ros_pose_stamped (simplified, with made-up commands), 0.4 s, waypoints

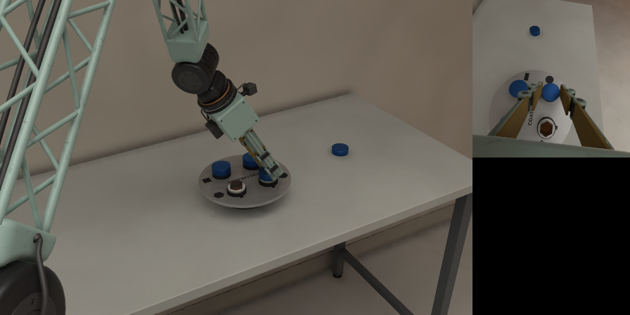R 813 -218 109, 28 -41 -87, -83 -56 0, 49. Base. Camera -280 -337 787, 85 15 -51, 15 -99 -4
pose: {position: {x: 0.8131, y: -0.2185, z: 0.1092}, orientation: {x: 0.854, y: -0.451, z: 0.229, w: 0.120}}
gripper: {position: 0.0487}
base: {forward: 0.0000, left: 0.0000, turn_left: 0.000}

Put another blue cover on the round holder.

pose: {position: {x: 0.8132, y: -0.2185, z: 0.1033}, orientation: {x: 0.854, y: -0.451, z: 0.229, w: 0.120}}
gripper: {position: 0.0431}
